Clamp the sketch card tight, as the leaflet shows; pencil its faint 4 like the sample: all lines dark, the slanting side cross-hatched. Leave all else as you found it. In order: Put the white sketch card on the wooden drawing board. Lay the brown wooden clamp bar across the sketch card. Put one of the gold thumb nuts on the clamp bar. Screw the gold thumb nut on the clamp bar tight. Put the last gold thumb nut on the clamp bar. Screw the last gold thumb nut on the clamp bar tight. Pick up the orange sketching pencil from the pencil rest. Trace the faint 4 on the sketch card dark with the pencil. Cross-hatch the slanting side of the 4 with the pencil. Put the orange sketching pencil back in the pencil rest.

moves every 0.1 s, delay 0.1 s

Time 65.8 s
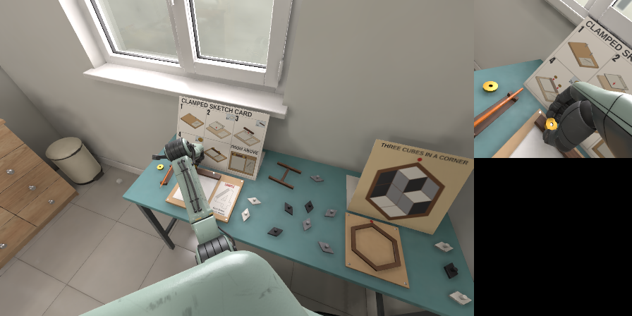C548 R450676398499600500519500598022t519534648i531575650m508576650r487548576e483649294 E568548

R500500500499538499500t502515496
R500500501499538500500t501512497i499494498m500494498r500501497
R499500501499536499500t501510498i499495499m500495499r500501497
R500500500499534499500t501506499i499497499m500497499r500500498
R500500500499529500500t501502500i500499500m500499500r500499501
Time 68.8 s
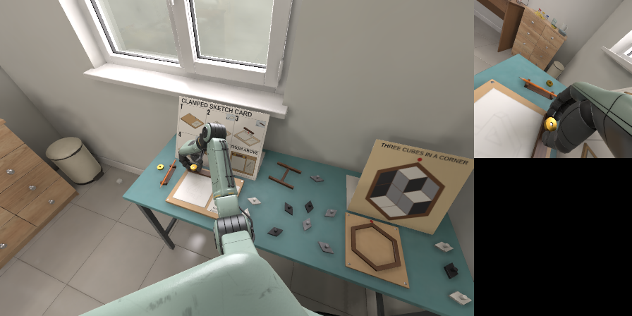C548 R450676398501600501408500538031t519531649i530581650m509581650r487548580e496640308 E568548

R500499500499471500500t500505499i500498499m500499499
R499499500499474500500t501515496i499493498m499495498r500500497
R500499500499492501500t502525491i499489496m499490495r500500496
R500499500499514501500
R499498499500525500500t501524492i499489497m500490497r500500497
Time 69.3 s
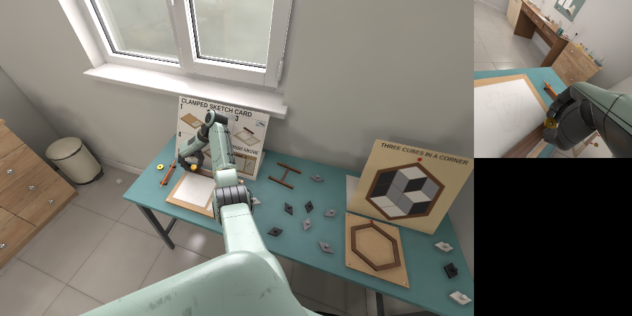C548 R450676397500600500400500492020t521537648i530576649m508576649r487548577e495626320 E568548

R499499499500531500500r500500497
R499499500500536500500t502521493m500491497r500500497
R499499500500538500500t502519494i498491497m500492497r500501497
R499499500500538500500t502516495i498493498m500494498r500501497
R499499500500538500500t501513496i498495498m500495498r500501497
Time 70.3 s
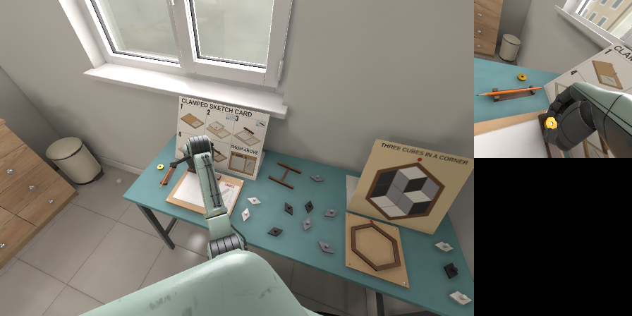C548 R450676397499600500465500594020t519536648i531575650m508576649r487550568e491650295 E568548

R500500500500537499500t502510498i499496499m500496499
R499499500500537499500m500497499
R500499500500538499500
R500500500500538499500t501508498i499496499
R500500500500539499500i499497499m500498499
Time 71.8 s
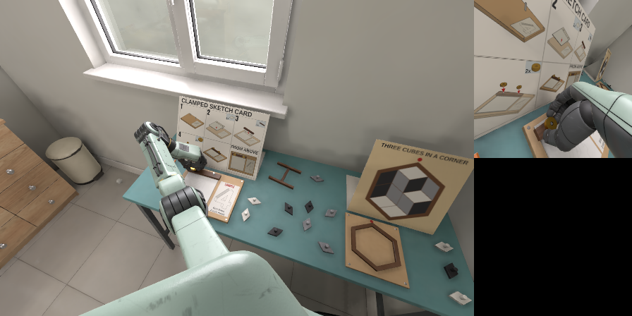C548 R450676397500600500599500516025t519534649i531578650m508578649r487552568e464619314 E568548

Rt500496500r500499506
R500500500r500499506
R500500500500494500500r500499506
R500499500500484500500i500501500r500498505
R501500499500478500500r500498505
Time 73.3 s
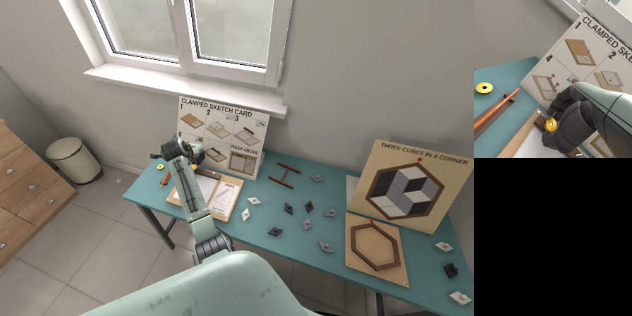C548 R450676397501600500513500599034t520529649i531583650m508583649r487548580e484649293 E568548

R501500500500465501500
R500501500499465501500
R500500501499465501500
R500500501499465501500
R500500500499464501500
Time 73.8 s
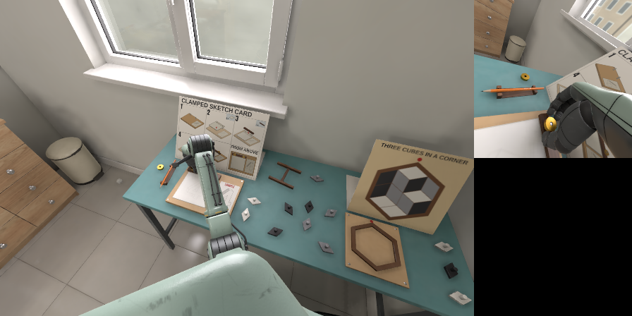C548 R450676397501600501447500585034t520529649i531583650m508583649r487548580e492649297 E568548

R501500500499464501500
R500500501499464501500t500503500i500496500m500497500
R500500500499462501500t500505500i500495500m500496500
R500499500499464501500i500495500m500496500
R500499500499469500500t500504500i500496500m500496500
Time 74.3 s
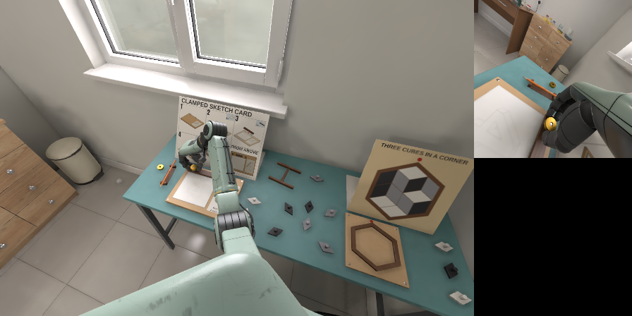C548 R450676398500600501404500530029t520532649i531580650m508580649r487548580e496638310 E568548

R500499500499472500500i499499500m500499500
R500499500499483500500t501512497i499495498m500496498r500500498
R500499500499505500500t502521493i498490496m499492496r500500496
R500499499500522500500t502523492i499488496m499491496
R500498499500529500500t502524492i498487496m499491497r500500496
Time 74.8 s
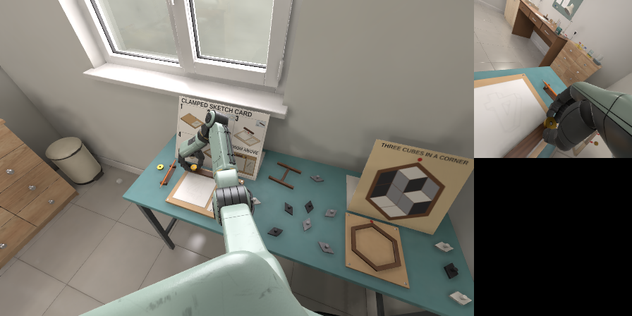C548 R450676397500600500400500496021t520536648i531576649m508575648r487548578e495627319 E568548

R499499499500534500500t503525492i498485496m500490497r500500497
R499499499500538500500r500500497
R499499499501538500500t504523492i498487496m500492497r500501497
R499499500501537500500t504520494i498490497m500493498r500501497
R499499500500537500500t504516495i498492497m500495498r500501497
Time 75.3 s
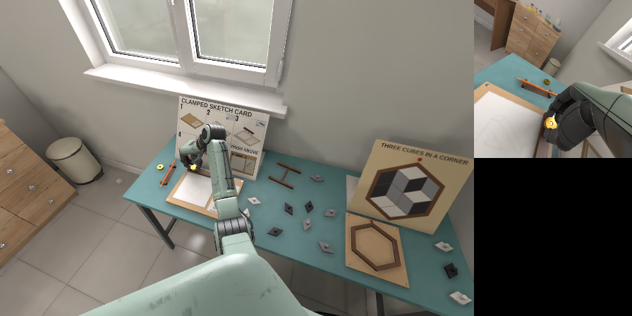C548 R450676397500600500418500557019t518537648i531575650m508575648r487549572e495644304 E568548

R499499500500536500500t503513497i499493498m500497499r500501497
R499499500501535500500t503511497i499494498m500498499
R499499500501535500500r500501498
R499499500500536499500t503511497r499502499
R499500500500537499500t502512497i499493498
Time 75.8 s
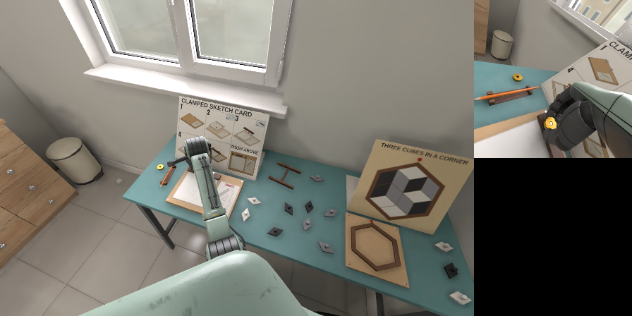C548 R450676397499600500473500596021t519536648i531576650m508575649r487550568e490651294 E568548

R499500500500537499500t503515496i499492498m500496499
R499499500500537499500t503516496i499491498m500495499
R499499500500538499500
R500500500500538499500
R500500501500538499500t503513497i499493498m499496499
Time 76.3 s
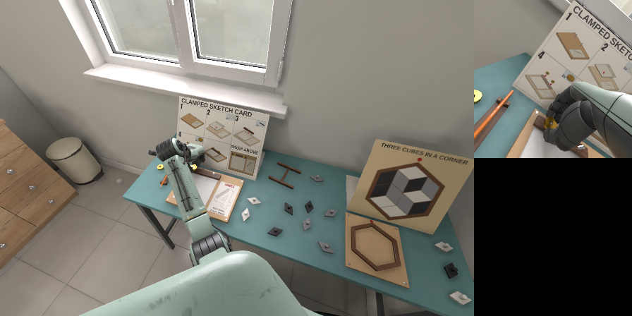C548 R450676397499600500542500591020t519536648i531576650m508575649r486552568e479647295 E568548

R499500501500538499500t503511497i499494498m499497499
R500500500500536499500t502508498i499495499m500498499
R500499500500532499500t501504499i500498499m500499499
R500500501499527500500t500501500i500501500m501500500
R500500501499524500500t501500500m500501500
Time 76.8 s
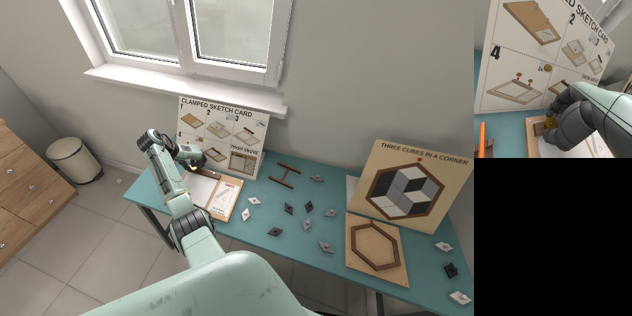C548 R450676397500600501590500544021t519535648i531576650m508575649r486552568e468631306 E568548

R500499500500518500500t501500500i500501500
R500500500500500500500t501499500i500501500m500501500
R501500500499484500500t501498500i500502500m500502500
R501499499500477500500t501495500i500506500m500505500r500499502
R501500499500473500500m500506501r500498506
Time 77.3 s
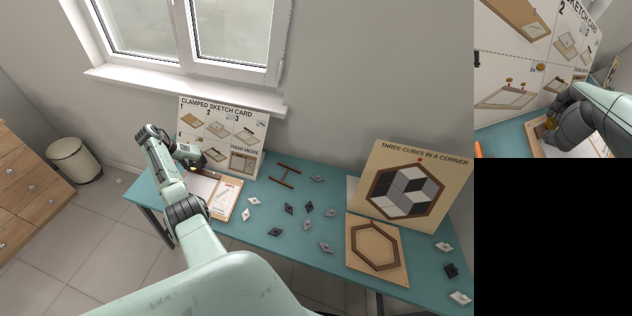C548 R450676397500600500595500533026t519533649i531578650m508577649r486552568e467626309 E568548

R500501499500469500500t500498500m500504501r500499506
R500501500501465500500r501499507
R501500500501463500500r501499506
R501500499500462500500i499500500r501498505
R501500500500463500500r500499503
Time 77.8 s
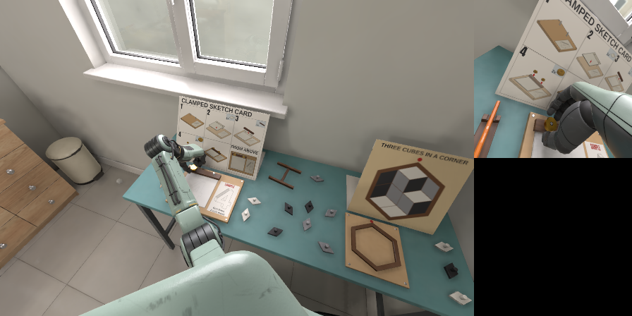C548 R450676397500600500558500581035t519529649i531583650m508583650r487550577e476643298 E568548

R500500500500463501500
R500500500500463501500
R500500500500464501500
R500500500500465501500
R500501500500465501500
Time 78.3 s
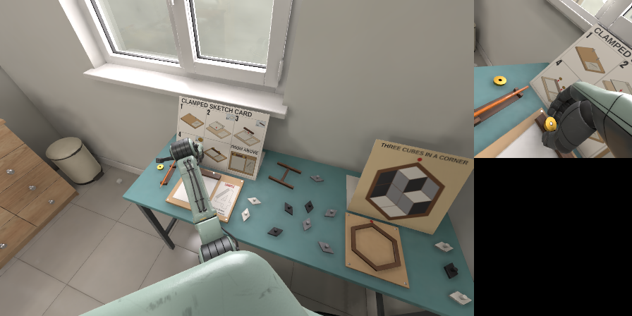C548 R450676397501600500490500600034t519529649i530583650m508583650r487549580e487650293 E568548

R501501500500465501500
R501500501499465501500
R500500501499465501500
R500500500499464501500
R500500500499463501500t500503500i500498500m500498500
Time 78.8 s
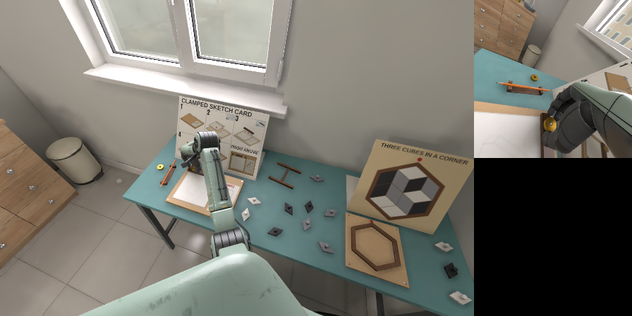C548 R450676398501600501430500571034t519529649i530583650m508583650r487549580e494647300 E568548

R500499500499462501500t500505500i500495500m500495500
R500499500499463500500t500505500m500495500
R500499500499467500500t500505500i500495500m500495500
R500499500499471501500t500504499i500498499m500498499
R500499500499475501500t501513496i500495498m500494497r500500497
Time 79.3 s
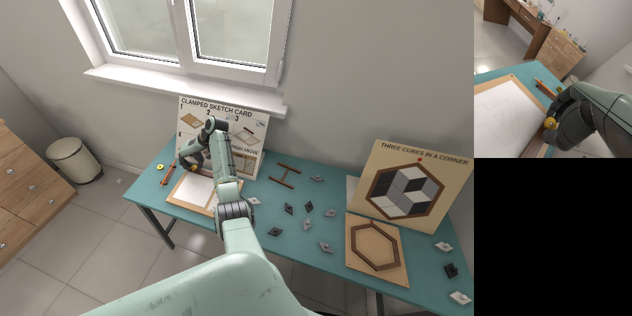C548 R450676397501600501400500510024t519534649i530578650m508577650r487549580e496633315 E568548

R500499500499485500500t502523493i499491497m500490496r500500496
Rt502525491i499489497m499489495
R499498499500499500500t501525491i498489497m499488495r500500497
Rr500500497
Rt501523492m500489496r500500497
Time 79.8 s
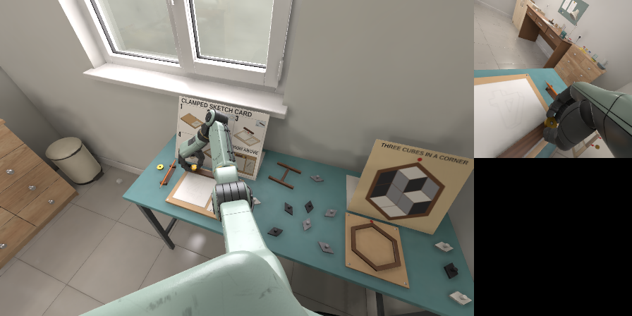C548 R450676397500600500401500485019t521537648i531575649m507576649r487549575e495623322 E568548

R499499499500502500500t501521493i499491497m500490496r500501497
R499499500500512500500t500519494i499492498m500491497r500501497
R499499500500522500500t500517495i499493498m500492497r500501497
R499499500500528500500t501516495i499494498r500501497
R499499500500533500500t501514496i499494499m500493498
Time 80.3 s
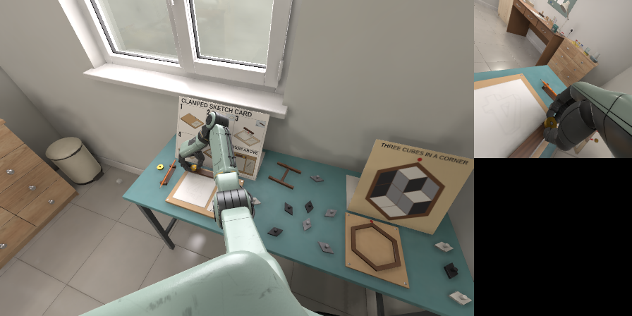C548 R450676397500600500400500502020t519537648i531575649m508576649r487550570e496629318 E568548

R499499500500537500500t501513497i499496499m500494498r500501498
R500499500501538500500r500501499
R500500500501538500500t501511497i499497499m500495498
R500500500500537500500t501509497m500496498
R500500500500536500500t501508498i499498500m500496499
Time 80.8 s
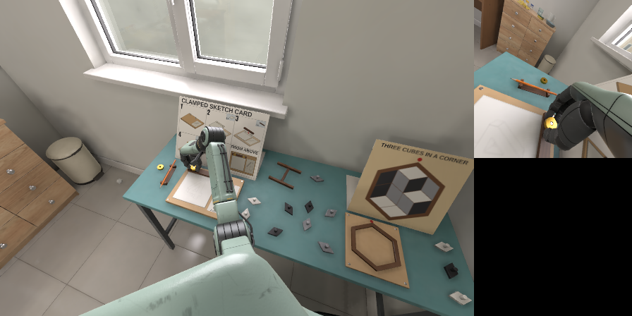C548 R450676397500600500423500564020t519536648i531575649m508576649r487551568e495646302 E568548

R500500500501536500500
R500499500501535499500t502513497i499496499m500494498
R500500500500535499500
R500500500500536499500t502511497m500495498
R500500500500537499500t501509498i499497499
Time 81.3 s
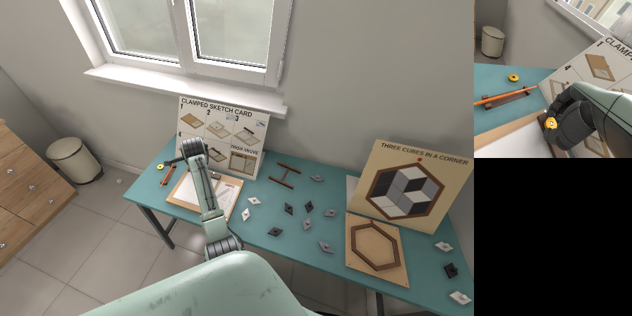C548 R450676397499600500481500598020t519536648i530576650m508576650r487551568e489651294 E568548

R500500500500537499500m500496499
R500500500500536499500
R500500500500537499500t501509498
R500500500500538499500
R501500500500537499500t501508498
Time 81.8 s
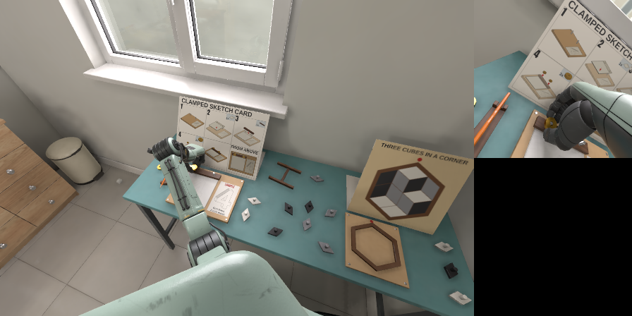C548 R450676397499600500550500587021t519536649i530576650m508576650r487551568e478645296 E568548

R501500500500536500500
R501500500500533500500t500505499i500499500m500498499
R501500500499528500500t500501500i500499500m500499500
R500500500499525500500t499500500i500501500m500501500
R500500500499522500500t500500499m500501500
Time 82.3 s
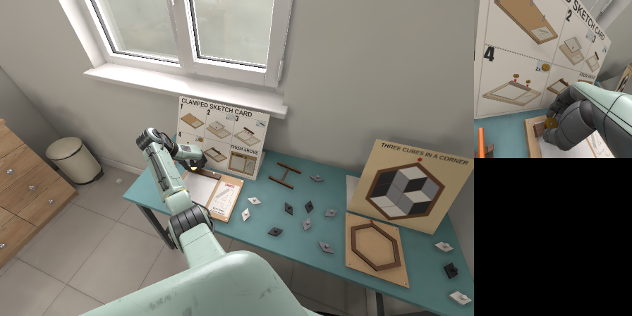C548 R450676397500600501592500538022t519535649i531576650m508576650r487551568e468629308 E568548

R500500500500506500500t501500500i500502500m500502500
R500499500500488500500t501499500m500502500
R500499499500479500500t501496500i500504500m500505500
R501499499500475500500t500495500i500504500m500505500r500498505
R500501500500470500500t500497500r500499506
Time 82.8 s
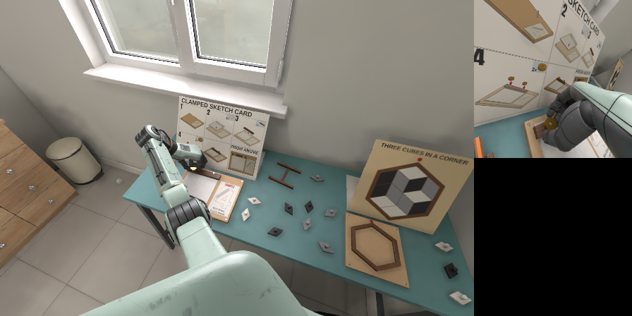C548 R450676397500600500593500537027t520532649i531579650m508579650r487551568e467628308 E568548

R500501500500466500500i500502500r500499506
R500500499501463500500r500499506
R500500500501462500500r500499506
R501500500500463500500r500499504
R501500500500463501500
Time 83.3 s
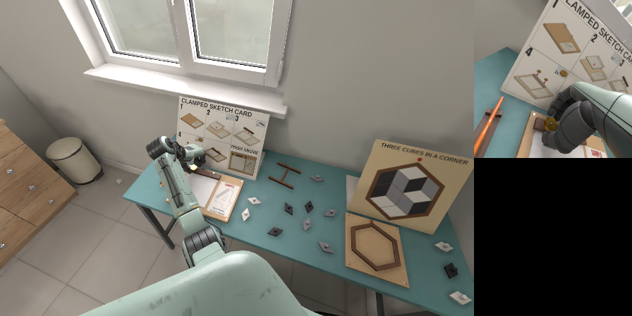C548 R450676397501600500551500586034t519529649i531582650m508583650r487549577e477645297 E568548

R500500500500464501500r500500501
R500500500500464501500
R500500500500465501500
R500500500500465501500
R500500500500465501500
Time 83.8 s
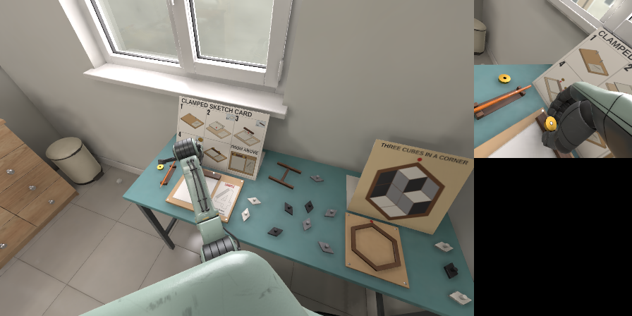C548 R450676397501600500483500599034t519529649i531582650m508583650r487549580e488651293 E568548

R500500501500465502500
R501500501499465501500
R501499501499465501500
R500499500499464501500t500501500i500501500
R500500500499463501500t500504500i500497500m500496500
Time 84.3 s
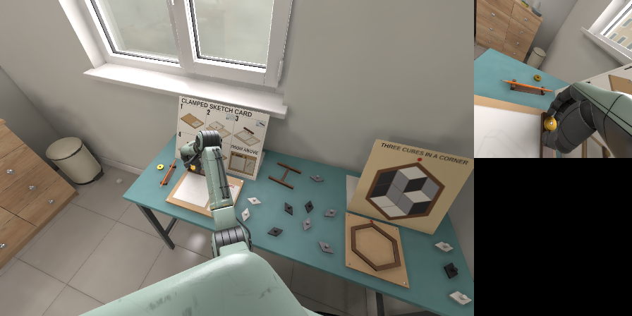C548 R450677397501600501425500566034t519529649i531582650m508583650r487549580e495646301 E568548

R500500500499462501500t500505500i500496500m500495500
R500499500499464501500t500505500m500495500
R500498500499469500500t500504500i500496500m500496500
R500498500499472500500t500503499i500499500m500499499
Rt501514495i499495498m500494497r500500497
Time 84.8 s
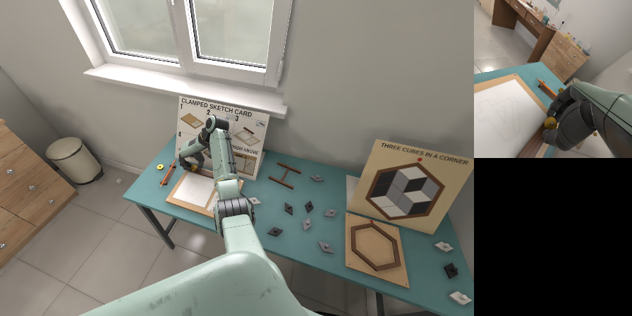C548 R450677397500600501400500504024t520534649i531578650m508577650r487549580e496631317 E568548

R500499500499508500500t502525491i499489496m500490495r500500496
R500500499500523500500t502526491i499488496m500489496
R499499499500530500500t503527490i498487496m500489495r500500497
R499499499500535500500t504527490m499488495r500500497
R499499499501538500500i498487496r500500497
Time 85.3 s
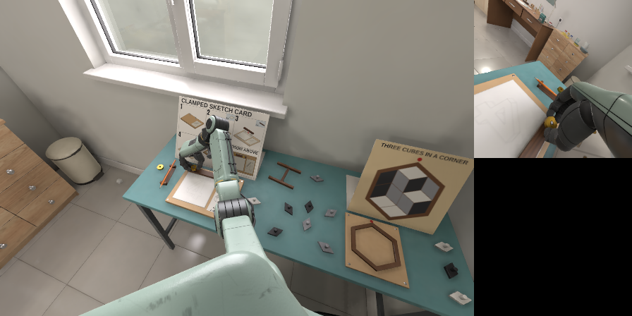C548 R451677398500600500402500520019t519538648i531577649m508575649r487549575e496635313 E568548

R499499500501538500500t504526491m499488496r500501497
R499499500500537500500t504524492i498488497m500490497r500501497
R499499500500536500500t503523493r500501497
R499500500501536500500t503520494i498490497m500492497r500501497
R499500500501535500500t502518494i499491497m500493497r500501497
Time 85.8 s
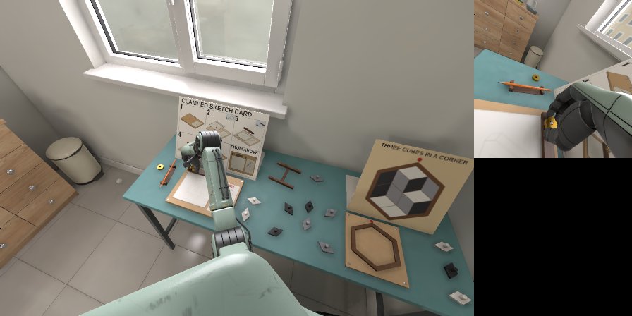C548 R451677397500600499438500579019t520537648i531577649m508575649r487550570e494648298 E568548

R500500500500535500500t502515496i499493498m500495498
R500500500500536499500t502514496r500501499
R499500500500536499500t502513496i499493498m500495498
R500500500500536499500
R500500500500536499500t502514496
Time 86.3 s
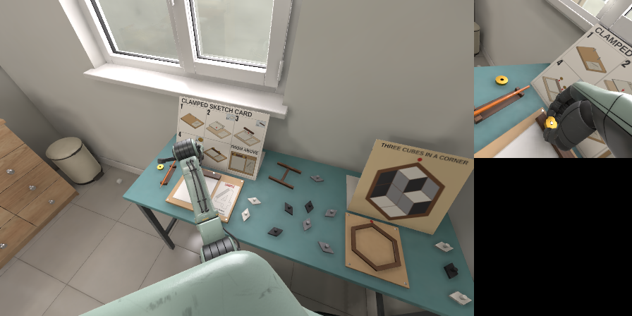C548 R450677397499600500501500600020t520537648i531577649m508575649r487551567e486650293 E568548

R500500501500537499500t502516496i498492498m500494498
R500500501500538499500t502518495i498491498
R500500500500538499500m500494498
R500500500500537499500
R500500501499536499500t502515496i499493498m500495498
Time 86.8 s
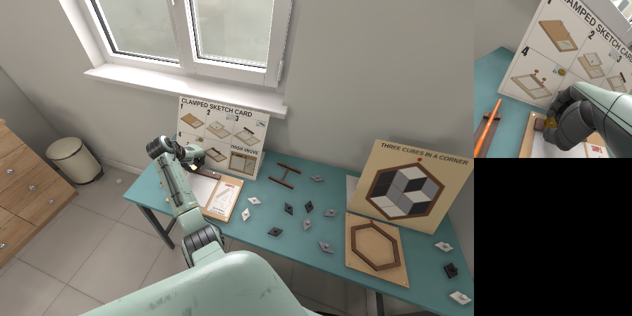C548 R450677397499600501567500575020t520537648i530577650m508575649r487552567e475642299 E568548

R501500500499531499500t501507498i500497499m500498499
R501500500500526499500t501500500i500501500m499500500
R501500500499524500500t500499500m500501500
R501500500499520500500i500501500m500501500
R501500501500511500500i500501500m500501500
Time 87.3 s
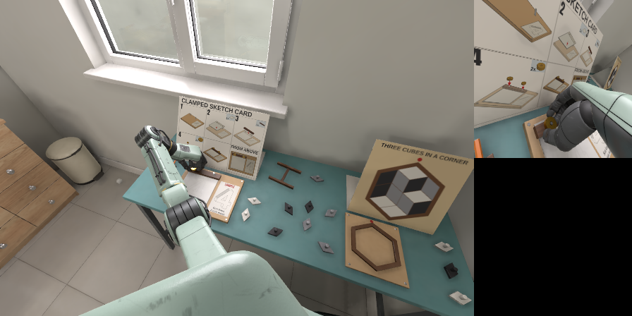C548 R450677397500600501597500526023t519534649i531578650m508575649r487552567e466624311 E568548

Rt501499500i500503500m500502500
R500500500t502497500i500504500m500504500
hold
Rt502498499
R500500500500497500500t500499500m500502500r500499503
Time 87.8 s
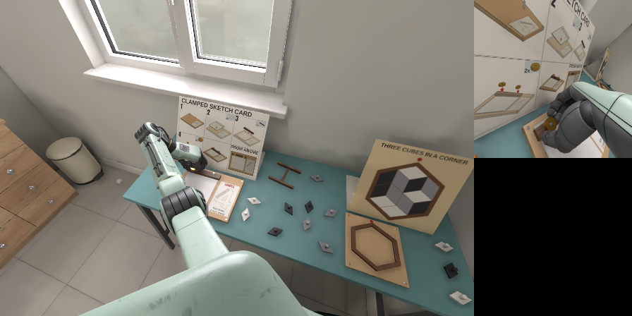C548 R450677397500600501599500516030t520531649i531581650m508579649r487552567e464619314 E568548

R500499500500488500500m500502500r500498507
R500499499500480500500r500497508
R500499499500477500500i500501500m500501501r500498507
R500500500500473500500m500501501r500499505
R500501500500468500500
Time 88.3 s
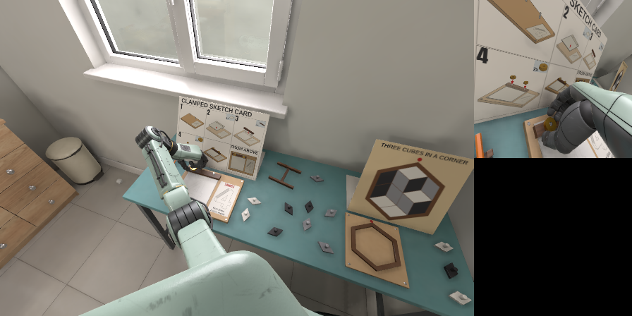C548 R450676397500600500591500541033t520530649i531582650m508582649r487548576e468630307 E568548

R500501500500465500500r500500502
R500500500501464500500
R501500499501463500500
R501500499500463500500
R500500500500463501500
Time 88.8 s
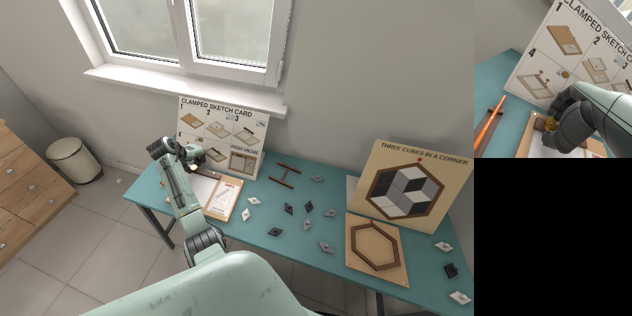C548 R450676397501600500546499589034t520530649i531583650m508582650r487548579e478646296 E568548

R500500501500464501500
R501501500500465501500
R500500500500465501500
R500500500499465501500
R500500500499465501500
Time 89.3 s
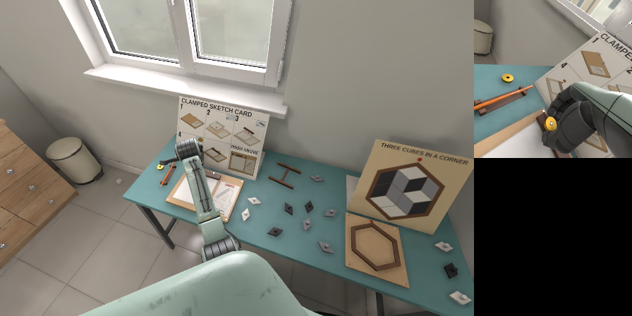C548 R450676397501600501478500598034t520530649i531583650m508582650r487548579e489651293 E568548

R500500501500465501500
R500500501499465501500
R501500500499464501500
R501500500499463501500t500502500i500499500m500498500
R500500500499463501500t500505500i500496500m500495500
